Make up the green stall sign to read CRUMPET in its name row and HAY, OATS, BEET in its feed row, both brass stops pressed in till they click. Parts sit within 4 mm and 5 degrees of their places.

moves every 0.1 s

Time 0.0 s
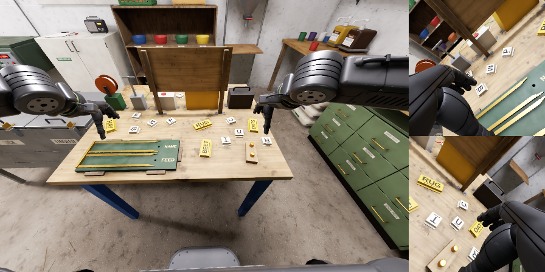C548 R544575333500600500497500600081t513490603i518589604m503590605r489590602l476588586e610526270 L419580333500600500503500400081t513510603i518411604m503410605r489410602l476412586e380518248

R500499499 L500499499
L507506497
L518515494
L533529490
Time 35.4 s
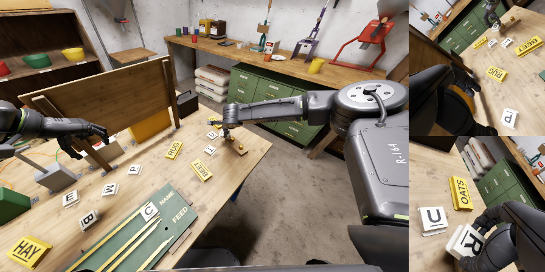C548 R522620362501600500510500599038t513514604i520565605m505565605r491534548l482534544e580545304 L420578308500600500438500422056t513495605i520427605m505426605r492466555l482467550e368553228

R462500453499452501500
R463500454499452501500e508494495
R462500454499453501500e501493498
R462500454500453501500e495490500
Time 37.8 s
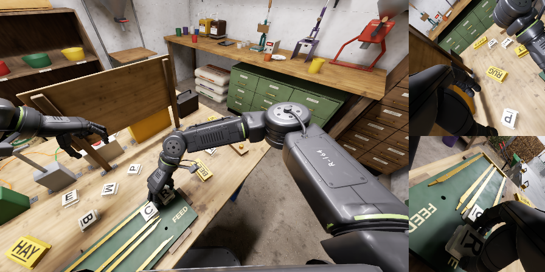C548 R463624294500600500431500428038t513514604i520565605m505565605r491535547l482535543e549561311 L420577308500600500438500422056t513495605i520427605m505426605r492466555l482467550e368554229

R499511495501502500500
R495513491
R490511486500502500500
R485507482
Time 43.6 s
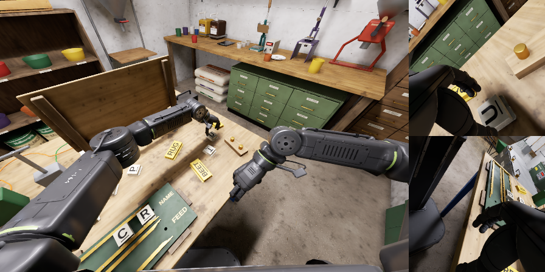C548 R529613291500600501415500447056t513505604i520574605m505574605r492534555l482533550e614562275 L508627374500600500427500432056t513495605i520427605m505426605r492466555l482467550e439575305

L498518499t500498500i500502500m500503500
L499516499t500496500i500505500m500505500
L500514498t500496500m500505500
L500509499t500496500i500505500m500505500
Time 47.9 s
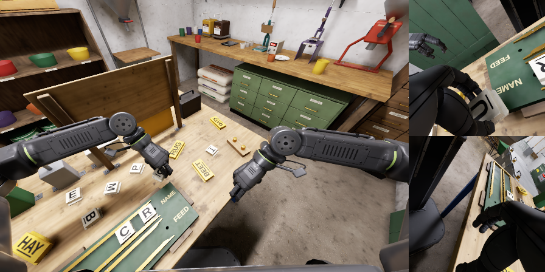C548 R530613291500600501415500447056t513505604i520574605m505574605r492534555l482533550e615562274 L459614309500600500412500548038t513487604i519436605m505436605r491464547l482465542e383567277

B500499541
B500499551
B500498561
B500498569
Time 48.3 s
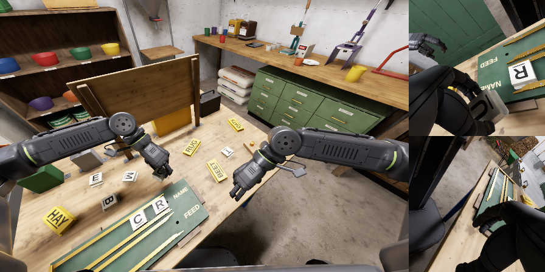C548 R530613291500600500415500447056t513505604i520574605m505574605r492534555l482533550e616562272 L459614309500600500412500548038t513487604i519436605m505436605r491464547l482465542e384567279

B500498575
B500498578
B500498581
B500498581
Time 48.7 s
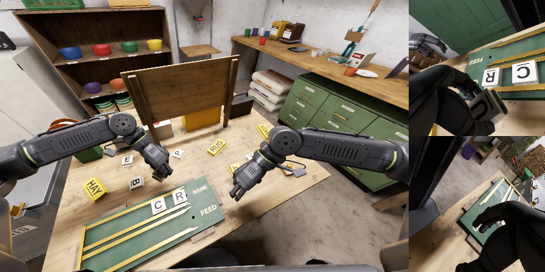C548 R530613291500600500415500447056t513505604i520574605m505574605r492534555l482533550e616562272 L459614309500600500412500548038t513487604i519436605m505436605r491464547l482465542e385567279

Lt501470491 B501498579
B501498575
B500499569
B500499562
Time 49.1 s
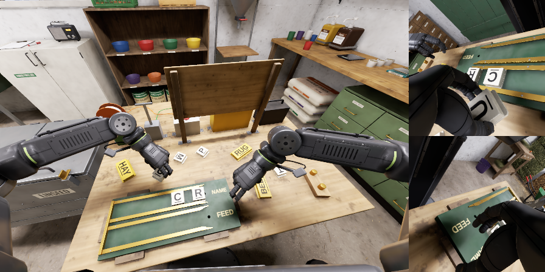C548 R530613291500600500415500447056t513505604i520574605m505574605r492534555l482533550e616562272 L459614309500600500412500548038t512487604i519436605m505436605r491464547l482465542e384567278

B500499553
B500499543
B500499531
B500499518
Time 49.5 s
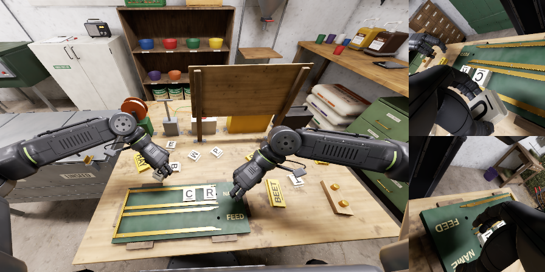C548 R530613291500600500415501447056t513505604i520574605m505574605r492534555l482533550e615562275 L459614309500600500412500548038t512487604i519436605m505436605r491464547l482465542e384567277

hold
hold
hold
hold
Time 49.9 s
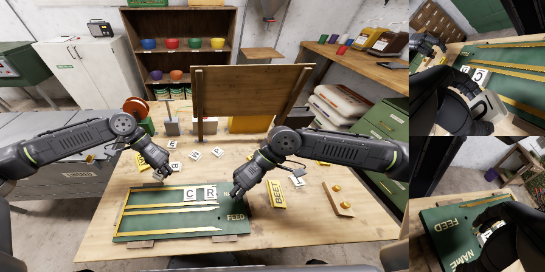C548 R530613291500600500415500447056t513505604i520574605m505574605r492534555l482533550e614562275 L459614309500600500412500548038t511487604i519436605m505436605r491464547l482465542e383567276

R515499499500507500500 L514500496500496500500
R533499499500516500500 L531500493500492500500
R556500499500527500500 L553500488500487500500
R572500498500534500500 L569499485500483500500
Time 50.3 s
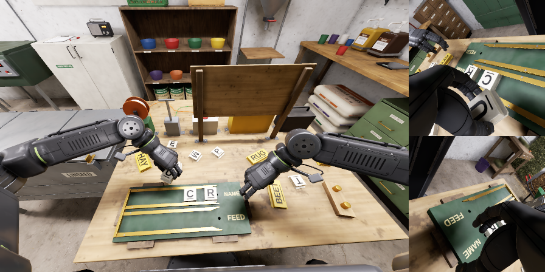C548 R538613291500600500409500460056t513505604i520574605m505574605r492534555l482533550e621561264 L466614308500600500409500541038t511487604i519436605m505436605r491464547l482465542e386568279

R581500498500538500500 L579500483500481500500e535503537
R581499497500538500500 L583500482501479499500t503470491e544501541
R569499497500533500500 L584500482501479499500
R554499498500526500500 L583502482501479498500
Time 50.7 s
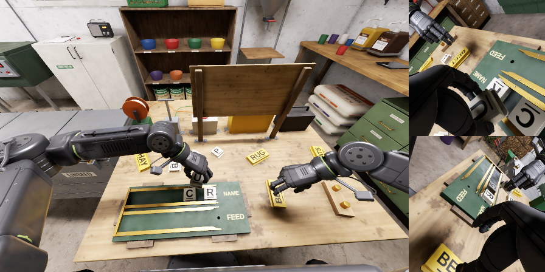C547 R565613291499600500400499504056t513505604i520574605m505574605r492534555l482533550e626556234 L495614302498600500402498517038t512487604i519436605m505436605r491464547l482465542e398568292

R533499499500517499500 L579509482500480498500
L571518484500482498500
L554526487500486498500
L536528491501490499500
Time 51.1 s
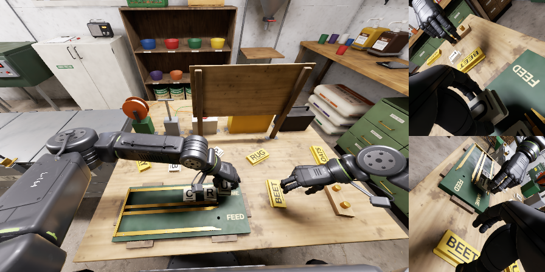C548 R571613291500600500401500515056t513505604i520574605m505574605r492534555l482533550e626555225 L517620298499600499400499498038t512487604i519436605m505436605r491464547l482465542e418573302

L519522494
hold
hold
hold
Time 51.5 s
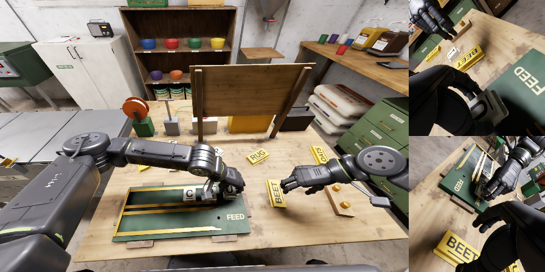C548 R571613291500600500401500515056t513505604i520574605m505574605r492534555l482533550e626555225 L520624297500600500400500495038t512487604i519436605m505436605r491464547l482465542e423577302

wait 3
L498499500
Lt504470491
hold
hold
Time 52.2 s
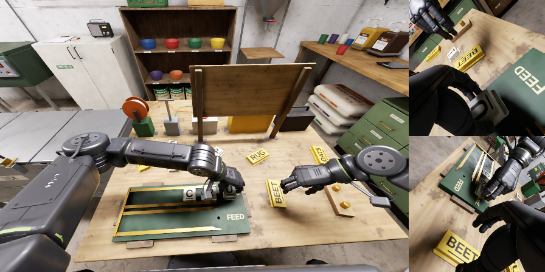C548 R571613291500600500401500515056t513505604i520574605m505574605r492534555l482533550e626555225 L520624297500600500400500495038t513487604i519436605m505436605r491464547l482465542e423577302

L498505499500500499500
L496511499
L492514498
L488512498
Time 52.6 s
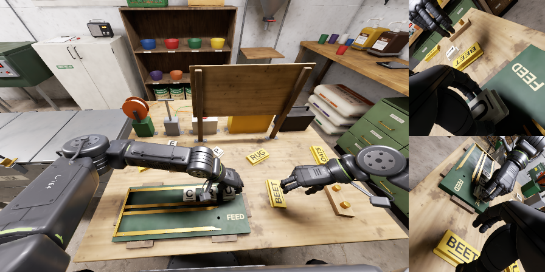C548 R571613291500600500401500515056t513505604i520574605m505574605r492534555l482533550e626555225 L519627297500600500400500495038t513487604i519436605m505436605r491464547l482465542e421579301

L481508498
L476504498
L472501498e474494491
L471500497e473492490
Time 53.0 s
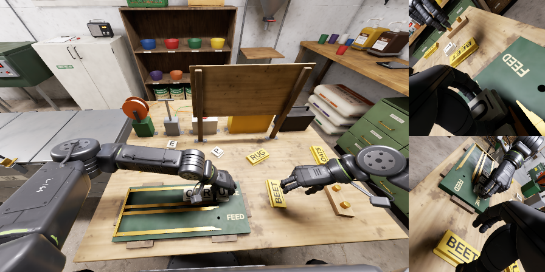C548 R571613291500600500401500515056t513505604i520574605m505574605r492534555l482533550e626555225 L513629297501600500400501495038t513487604i519436605m505436605r491464547l482465542e415579299

L471500497
L474500497t501477495i499512498m500512497
L480500498t500492499i500504499m500504499
Lt500501500i500499500m500499500
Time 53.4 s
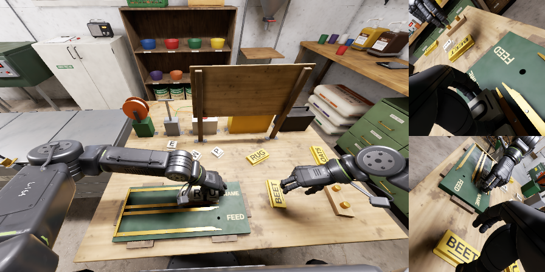C548 R571613291500600500401500515056t513505604i520574605m505574605r492534555l482533550e626555225 L504629296501600500400501495039t512487604i519436605m505436605r491464547l482465542e407577295

Lt501501500i500499500m500499500
L498500499t501501500i500498500m500499500
Lt501502500i500498500m500498500
Lt500506500i500495500m500495500r500501501l500501501
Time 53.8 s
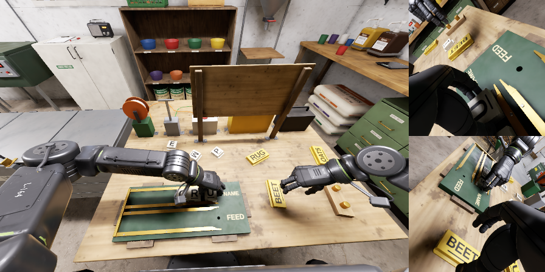C548 R571613291500600500401500515056t513505604i520574605m505574605r492534555l482533550e626555225 L503629296500600500400500495044t513489604i519433605m505433605r491464547l482465542e406577295

Lt500509500i500493500m500491500r500501504l501502502
L499500499t500505500m501494500r500501503l500501503
Li501497500r500501506l500501503
Lt500499500l500501505
